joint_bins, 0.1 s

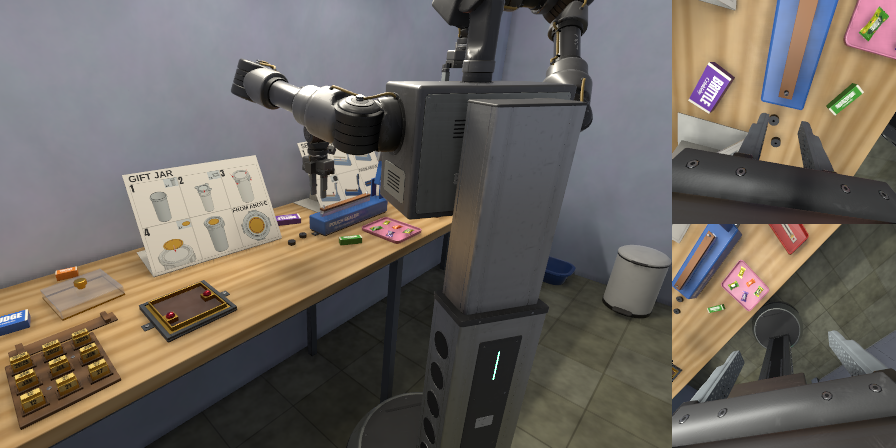R joints 143 26 -90 120 -84 53 -173, 353 -156 477, 0 0 -100, 0 -100 0, 110. L joints 106 35 -116 111 -70 5 104, 495 260 152, 1 0 -100, -86 -51 -1, 39. Torso joints 774. Base. Camera -726 508 563, 89 -23 -39, -24 -97 1

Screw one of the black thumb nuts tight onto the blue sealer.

128 128 128 128 128 128 128 255 130 141 126 137 126 125 123 90 128 128 128 128
